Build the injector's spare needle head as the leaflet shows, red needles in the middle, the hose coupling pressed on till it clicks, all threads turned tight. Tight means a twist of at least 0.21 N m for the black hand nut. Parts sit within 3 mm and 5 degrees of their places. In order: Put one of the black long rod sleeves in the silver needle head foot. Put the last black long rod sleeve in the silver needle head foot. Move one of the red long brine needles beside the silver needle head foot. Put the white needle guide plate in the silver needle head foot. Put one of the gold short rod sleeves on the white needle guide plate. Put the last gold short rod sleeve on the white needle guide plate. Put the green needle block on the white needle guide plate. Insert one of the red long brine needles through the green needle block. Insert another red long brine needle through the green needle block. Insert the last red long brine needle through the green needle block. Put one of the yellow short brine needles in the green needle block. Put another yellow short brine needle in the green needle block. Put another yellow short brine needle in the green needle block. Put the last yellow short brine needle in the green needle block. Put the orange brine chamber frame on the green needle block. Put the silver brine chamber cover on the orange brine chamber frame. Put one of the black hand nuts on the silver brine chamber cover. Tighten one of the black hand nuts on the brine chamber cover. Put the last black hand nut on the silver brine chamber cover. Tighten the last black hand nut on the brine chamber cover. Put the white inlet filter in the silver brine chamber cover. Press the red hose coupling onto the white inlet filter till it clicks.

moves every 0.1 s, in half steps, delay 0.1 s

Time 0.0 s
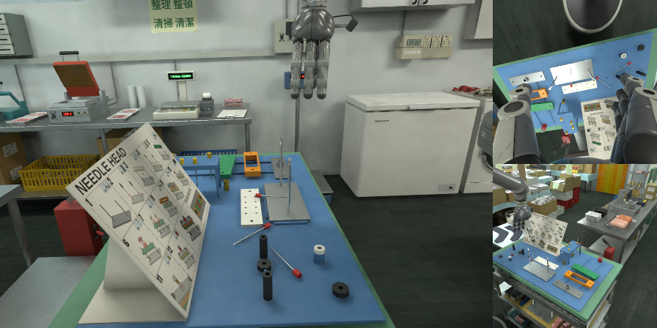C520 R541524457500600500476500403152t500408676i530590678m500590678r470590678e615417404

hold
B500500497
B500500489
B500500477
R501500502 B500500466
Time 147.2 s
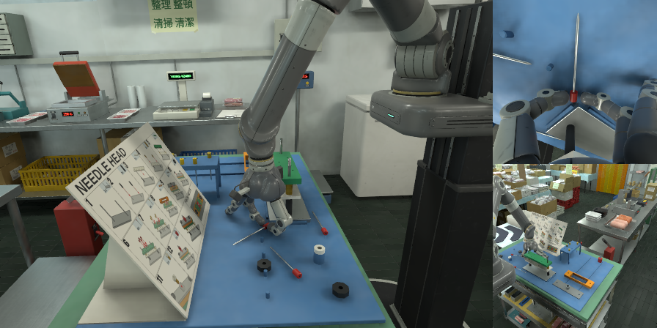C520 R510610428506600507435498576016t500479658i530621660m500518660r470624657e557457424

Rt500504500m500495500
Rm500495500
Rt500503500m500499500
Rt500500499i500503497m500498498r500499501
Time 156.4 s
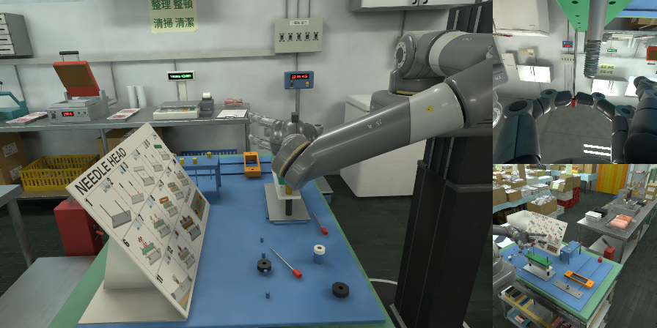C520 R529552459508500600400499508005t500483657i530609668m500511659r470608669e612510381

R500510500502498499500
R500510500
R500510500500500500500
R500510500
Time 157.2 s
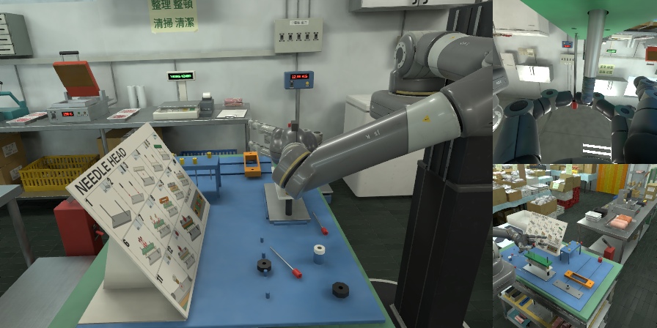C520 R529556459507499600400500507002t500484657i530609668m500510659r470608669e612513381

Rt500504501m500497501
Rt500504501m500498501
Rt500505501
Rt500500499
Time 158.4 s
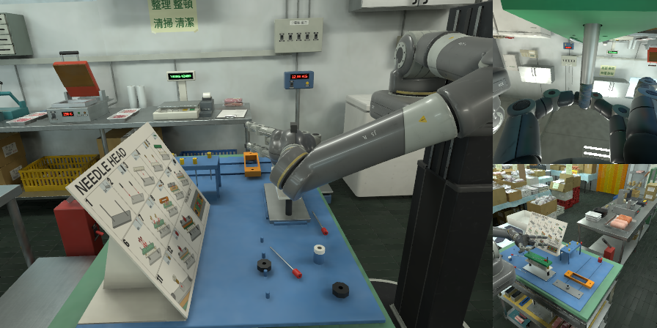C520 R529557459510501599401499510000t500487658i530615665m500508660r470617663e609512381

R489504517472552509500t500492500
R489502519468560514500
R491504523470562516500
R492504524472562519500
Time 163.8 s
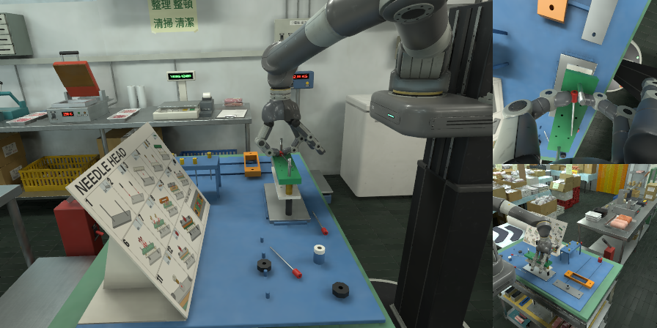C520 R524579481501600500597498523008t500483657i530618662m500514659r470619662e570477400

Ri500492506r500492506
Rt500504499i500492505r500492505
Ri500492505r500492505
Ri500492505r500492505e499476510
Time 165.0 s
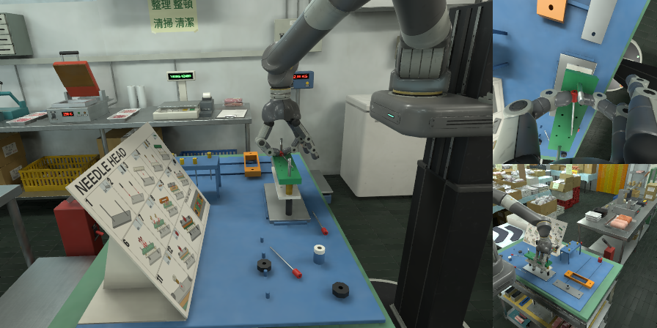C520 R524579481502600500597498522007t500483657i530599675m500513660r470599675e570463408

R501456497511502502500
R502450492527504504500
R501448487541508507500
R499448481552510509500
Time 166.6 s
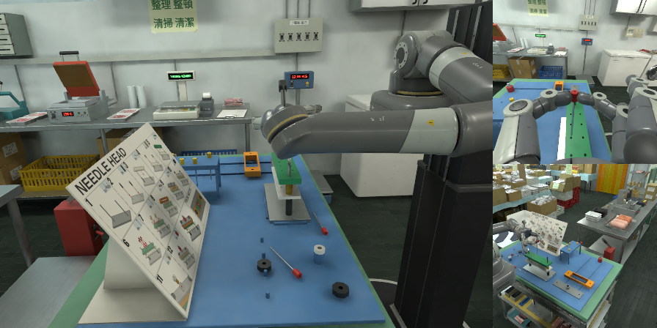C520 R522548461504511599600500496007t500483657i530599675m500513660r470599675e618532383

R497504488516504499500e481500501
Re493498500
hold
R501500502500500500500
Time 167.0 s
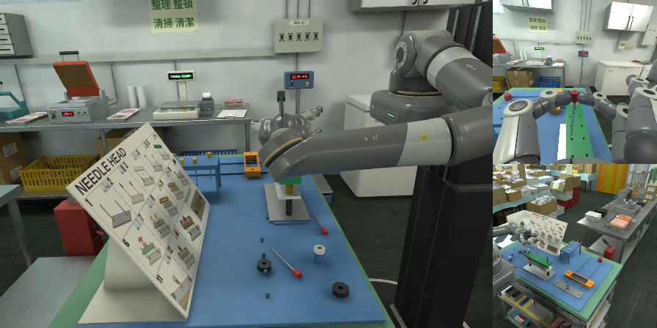C520 R522548458507500600600500493007t500483657i530599675m500513660r470599675e615533384

hold
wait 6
R498502501
R499504503
R501506504497500499500
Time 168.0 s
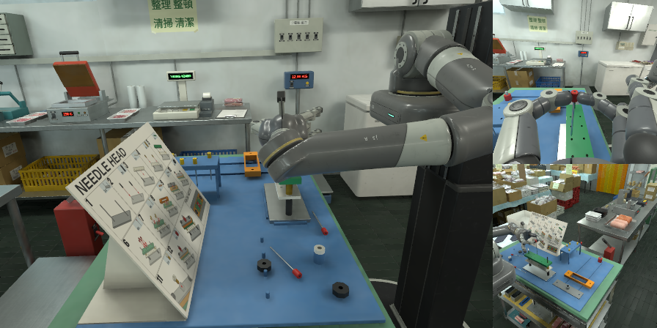C520 R522549458507500600600500493007t500483657i530599675m500513660r470599675e615533384

R500506507496500498500
R500506507496502498500
R501508504
R498508501
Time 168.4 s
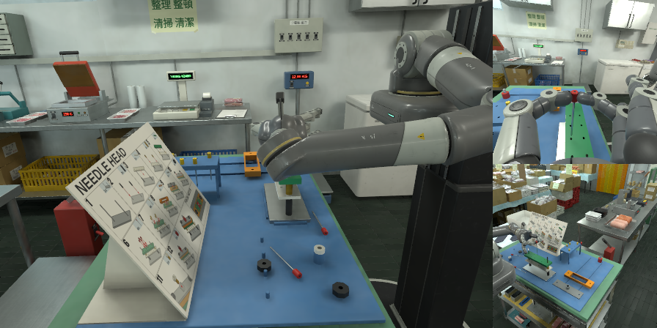C520 R522550460508503600600499492007t500483657i530599675m500513660r470599675e614533384

R500508500
R500508500
R500510500
R501510502
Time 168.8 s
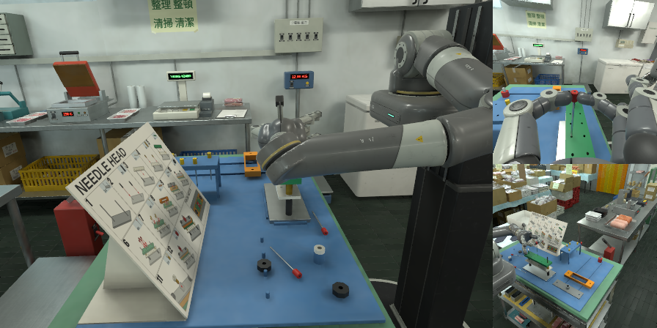C520 R522552460508503600600499492007t500483657i530599675m500513660r470599675e614533384

R501508502
R500508500
R500506500
hold
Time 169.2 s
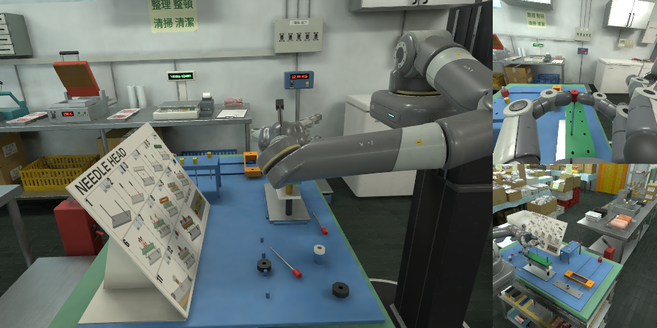C520 R522554460508503600600499492007t500483657i530599675m500513660r470599675e613534384

hold
hold
R500510500e496492498
R500522500e496490498
R500538500498498501500
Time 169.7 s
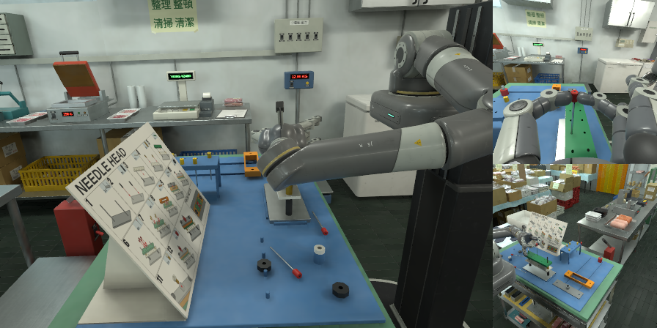C520 R522556460508503600600499492007t500483657i530599675m500513660r470599675e613534384

R500550500496498501500e493498500
R500546500481500501500e488472493
R500536500465500502500e492448488
R501522502452500503500e502418484
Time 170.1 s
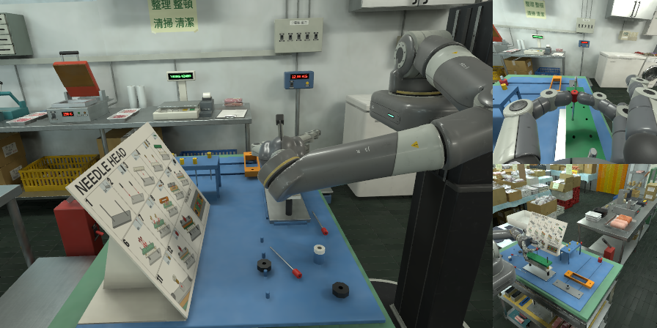C520 R522565460507512599600499493007t500483657i530599675m500513660r470599675e612531383

R502514499445500503500t500504498m500495498
R501512497440500504500
R499512498440500504500
R500512500440500504500
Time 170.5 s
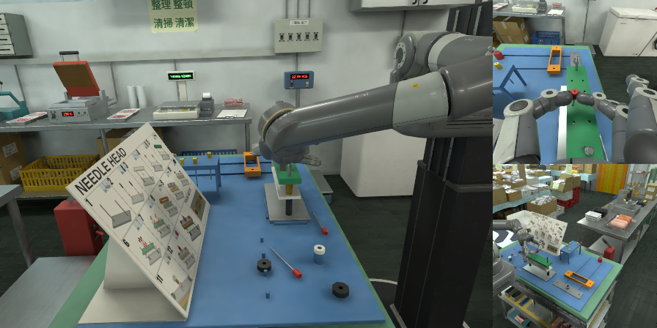C520 R522570459506551586600499493006t500484657i530599675m500513660r470599675e611512381

R500512500440502504500
R500510500440502504500
R500510500441500506500
R500512500447500504500e461398538
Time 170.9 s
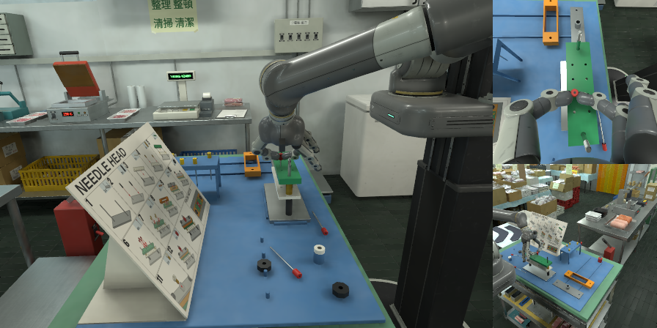C520 R522574458505583555600499493006t500484657i530599675m500513660r470599675e606486384

R500514500456500503500e456422539
R500514500472500502500
R500512500
hold
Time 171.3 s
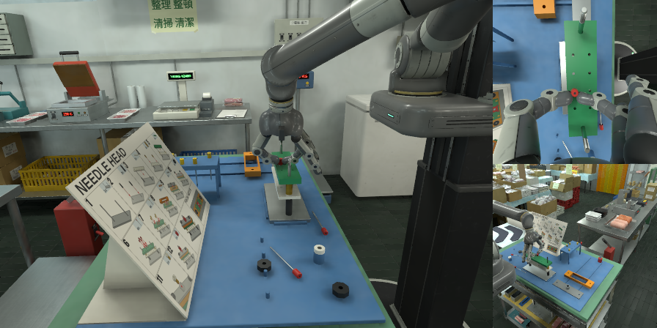C520 R522577458503595531600499493006t500484657i530599675m500513660r470599675e597469392

Rt500502499i500502499m500497499r500501499
Ri500504497r500504497
R501500502i500506496r500506496
Ri500506496r500507496
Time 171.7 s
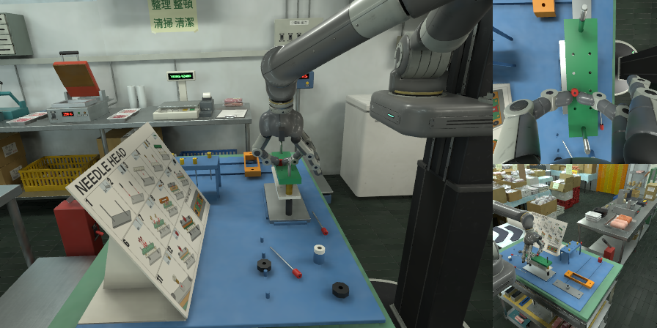C520 R522578458503595531600499493006t500484657i530601674m500513660r470601673e597469392

Ri500506496r500506497
Rt500501500i500501499m500499500r500501500
Rt500499500i500497502m500499500r500496502
Rt500498500i500496503m500502500
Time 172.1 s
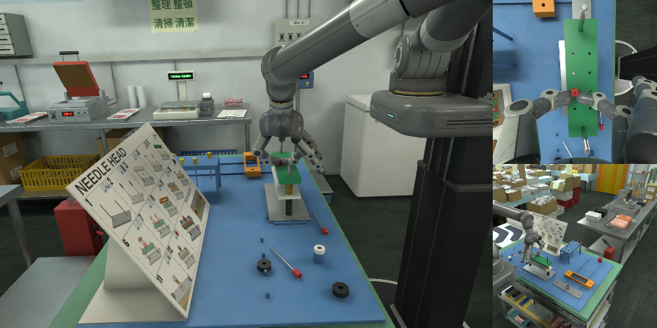C520 R522578458503595531600499493006t500484657i530606670m500513660r470607670e597469392

Rt500497500m500503500
Rt500496500m500505500
Rt500495500i500505497m500506500r500506496
Ri500513491r500514491
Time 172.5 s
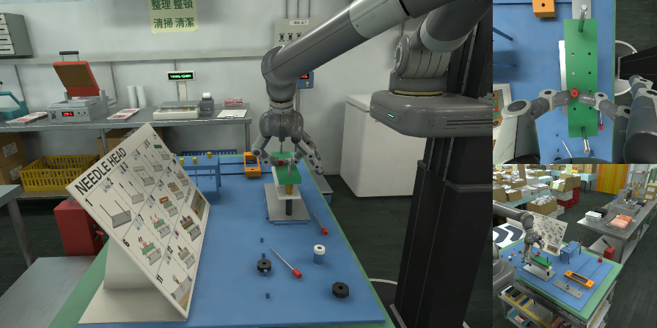C520 R522578458503595531600499493013t500481657i530603673m500517660r470603672e597469392

Ri500515490r500516489
R500500500i500514489r500514490
Ri500509492r500509493
Ri500506495
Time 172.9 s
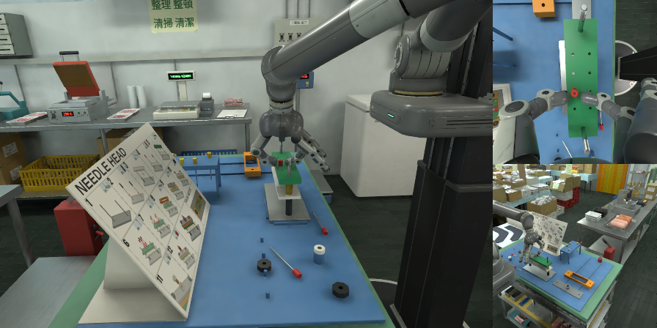C520 R522578458503595531600499493019t500478657i530619661m500520660r470620660e597469392

Ri500504497r500503498
hold
hold
R500496500
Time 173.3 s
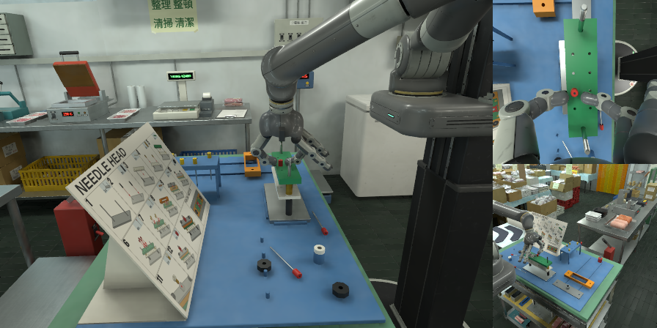C520 R522578458503595531600499493020t500477657i530624657m500520660r470624658e597469392

R500488500r500502498
R502478499500506500500
R506466494498514501500
R509458484496526501500
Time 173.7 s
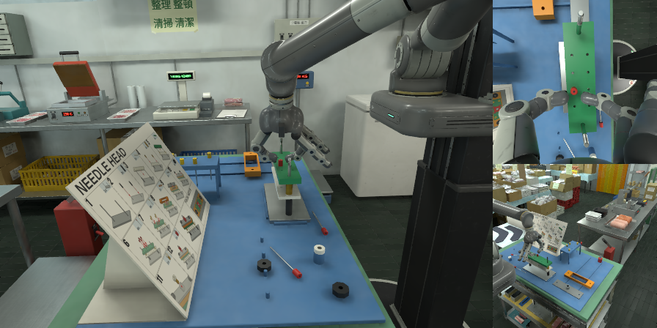C520 R522574457504595530599499490020t500477657i530624657m500520660r470623659e598468392

R512456478496542501500
R515458473496554501500
R518462466494562502500
R525470462494564502500
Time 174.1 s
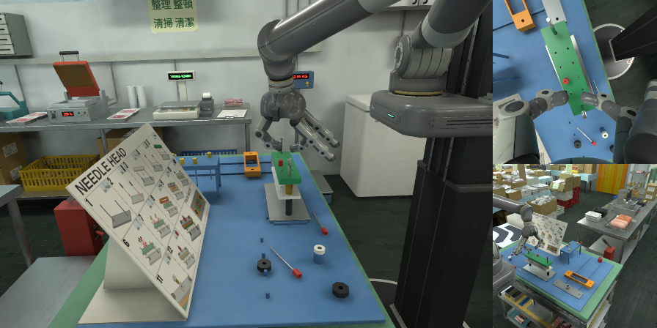C520 R525565452512596524591500457020t500477657i530624657m500520660r470623659e600462395

R525478459495566503500
R526486456495566503500
R529492454493566504500e519482507
R531498453493566504500e527486504
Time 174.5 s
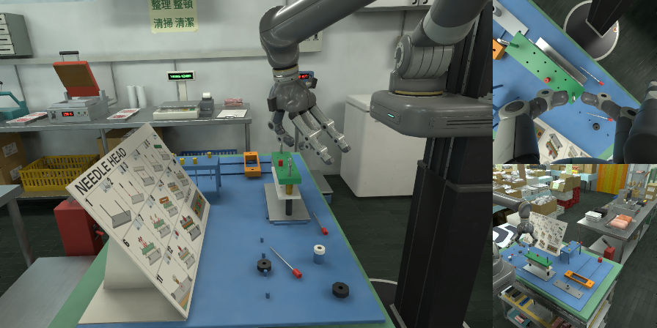C520 R531560442518598513559500419020t500477657i530624657m500520660r470623659e603456398

R531502453496566505500
R529510457496564505500
R526518463497564507500
R522530471499566506500
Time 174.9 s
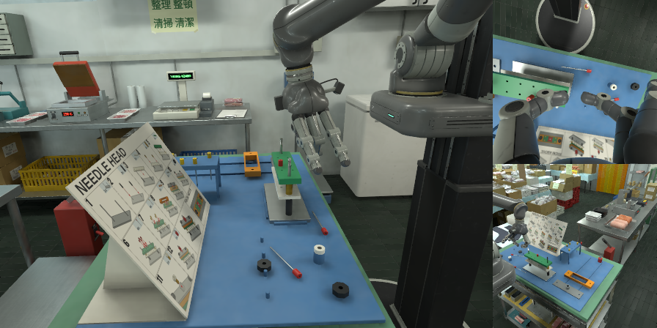C520 R538562432516599501512499401020t500477657i530624657m500520660r470623659e610454398

R516540477499566506500
R512548482500564507500e511518488
R512554485502564506500e512524482
R512558485502564506500e511526483
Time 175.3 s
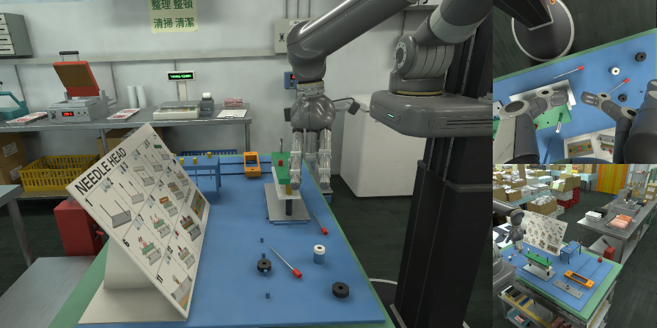C520 R541571427510599495463499407020t500477657i530624657m500520660r470623659e614455397

R508556487503564508500e512524485
R508556487504564507500e513526484
R510556486503564505500e511528483
R510556486505564504500
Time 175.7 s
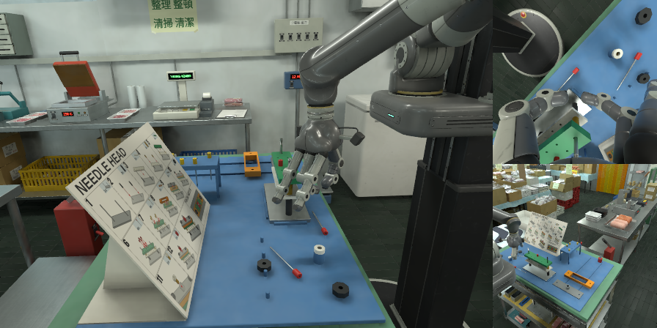C520 R543584424503600495423499437020t500477657i530624657m500520660r470623659e616461393

R510554486505562504500
R508548487505554504500
R508538490505546504500e509524489
R504528492502534503500e509520492
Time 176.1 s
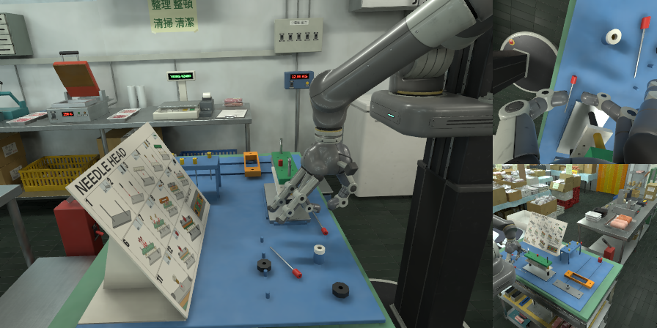C520 R545596421499600499403499477020t500477657i530624657m500520660r470623659e617467390

R504518495501520502500
R502508499500510500500
R500502500
hold
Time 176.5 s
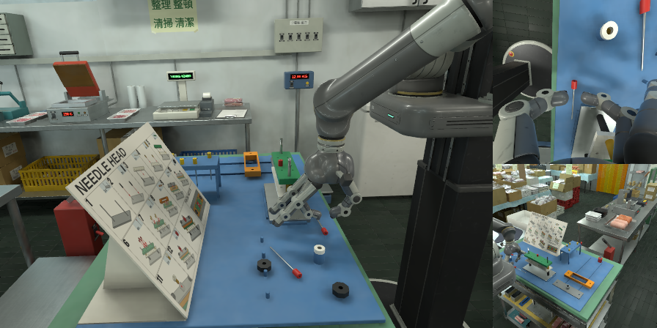C520 R545599420498600500400498491020t500477657i530624657m500520660r470623659e618470389

hold
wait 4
R500510500
R500520500500502500500
R498530501
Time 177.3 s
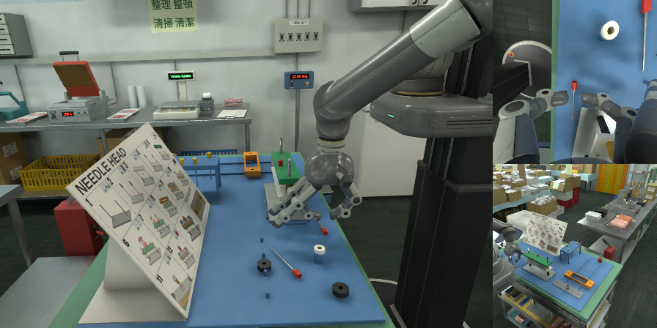C520 R545601420498600500400498491020t500477657i530624657m500520660r470623659e618470388

R498538501e488532486
R500538500
R500532500
R500520500
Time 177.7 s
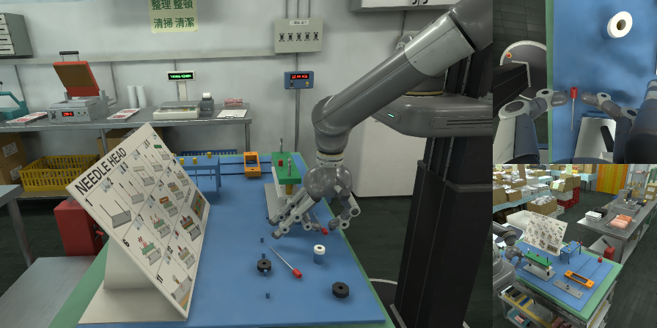C520 R545608420499600500400499492020t500477657i530624657m500520660r470623659e615476386

R501512502
hold
hold
Rt500504501m500496500r500502498
Rm500495500
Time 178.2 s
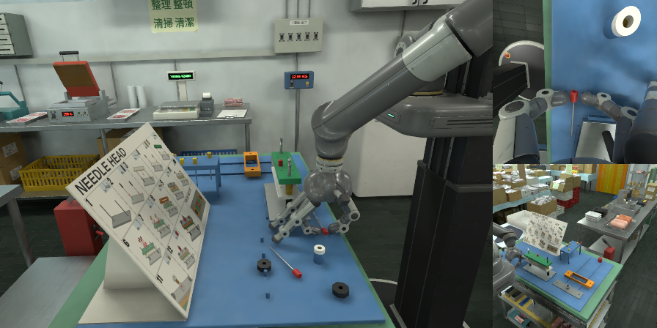C520 R545610420498600500400498492020t500477657i530624657m500520660r470623659e614478386

Rt500504500m500495500
Rt500504500m500495500
Rt500504500m500495500
Rm500495500
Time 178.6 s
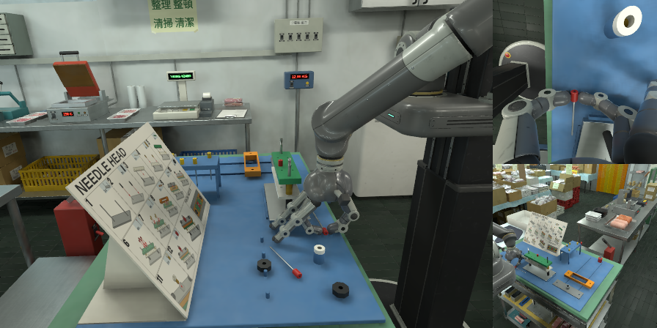C520 R545610420499600500400498492011t500481658i530624657m500515660r470622659e614478386

Rt500500499m500498499
Rt500501498i500496504m500496497r500499500
Rt500503498i500493506m500494496r500495504
Ri500493506r500492506
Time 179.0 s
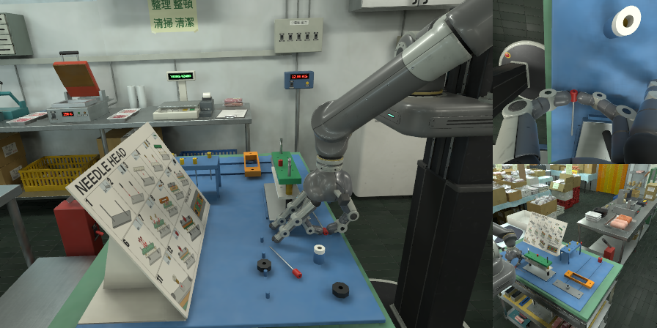C520 R545610420498600500400498492009t500481658i530624658m500513660r470621660e614478386

Rt500504498i500492506m500494497r500493505
Ri500492506r500493505
Ri500492506r500494505
Rt500504499i500492505
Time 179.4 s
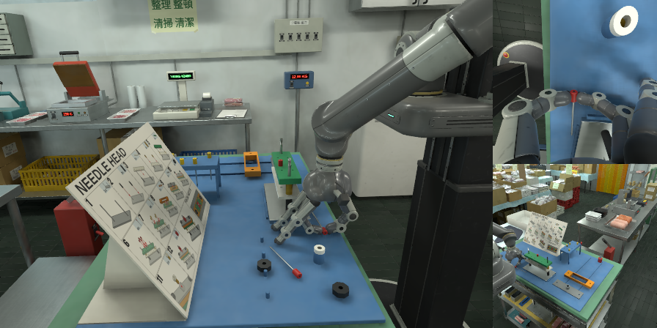C520 R545610420497600500400497492007t500482657i530615665m500512659r470614666e614478386

R504500499501500497500i500492505r500495504
R504492499
R504472502498500497500i500492505
R501448504493500497500i500492505e499456517
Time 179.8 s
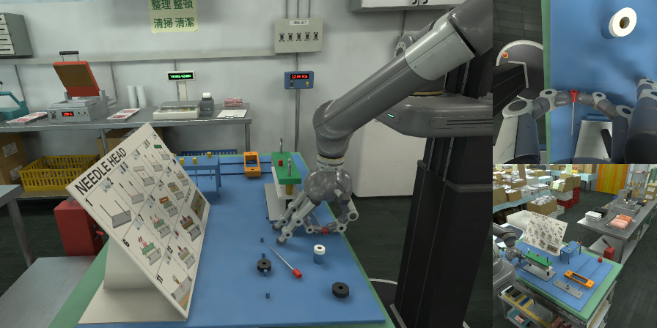C520 R545609420497600500400497492007t500482657i530610668m500513660r470610669e615477386

R497416507483502497500i500492505e492426532
R498392508473504496500e481400551
R498380511465504495500e471386568
R497376514461502495500e470386580
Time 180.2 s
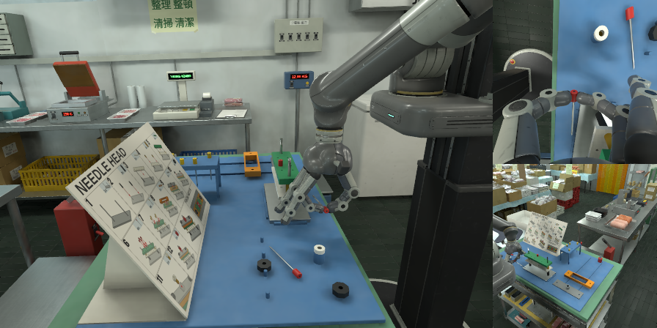C520 R545592421498599488400497493007t500482658i530601674m500513660r470606671e614461393

R494374513461504495500e473388593
R496376512461504495500e482396599
R498374511459504496500e492404607
R497374514460504498500e499414614
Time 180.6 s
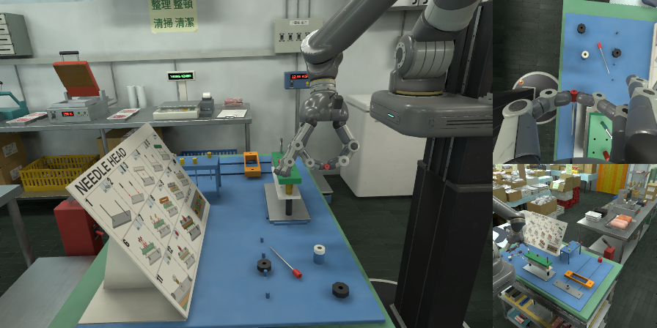C520 R544565423500591460400498496007t500482658i530599675m500513660r470606671e610437412

R497378514462502497500e506426616
R496382515460502498500e506438616
R490398528459502496500
R486418543462502497500
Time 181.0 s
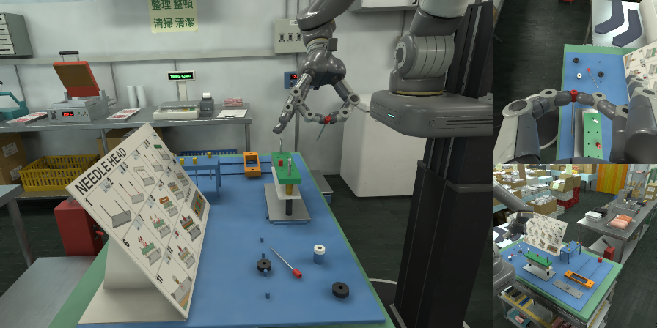C520 R544537425499576435400498500007t500482658i530599675m500513660r470606671e612421437

R482450546470502498500
R487476535480502499500
R490488528486502500500e462500526
R490490528487500499500
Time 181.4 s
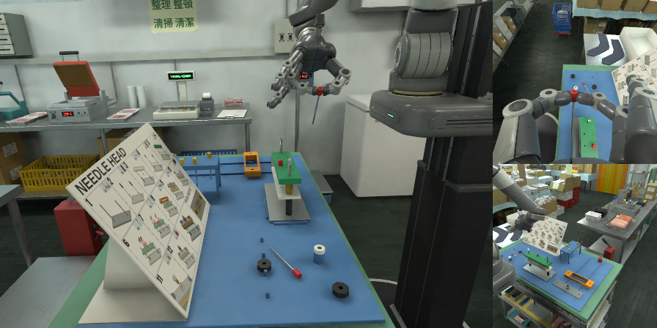C520 R541525434498559419400499502007t500482658i530599675m500513660r470606671e605415457

R488492529487500499500
R488492532487502499500
R488496532488502501500
R487500535487500502500
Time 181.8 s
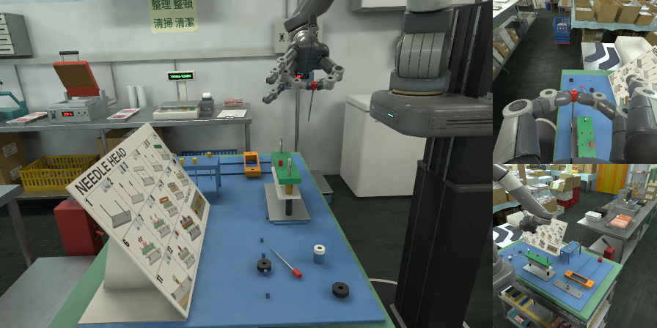C520 R538523440498551414400500503007t500482658i530599675m500513660r470606671e595416458

R485504539486500500500
R485506542487502499500
R486506541487502499500
R487506538486502500500
